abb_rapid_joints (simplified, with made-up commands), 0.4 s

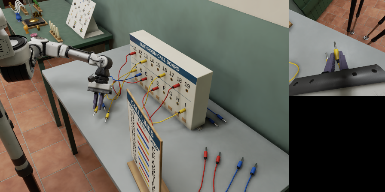R joints -68 78 104 123 -111 -83 87, 516 -55 66, -48 -39 -79, -65 76 2, 14. Torso joints 686. Base. Camera 152 -1014 885, 44 66 -60, 82 -57 -2
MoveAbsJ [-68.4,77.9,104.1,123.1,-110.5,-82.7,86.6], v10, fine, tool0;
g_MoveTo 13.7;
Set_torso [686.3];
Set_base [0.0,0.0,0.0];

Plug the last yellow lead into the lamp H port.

MoveAbsJ [-69.6,80.2,98.1,131.3,-106.7,-68.2,55.1], v200, fine, tool0;
g_MoveTo 0.0;
Set_base [0.3,-0.1,0.0];
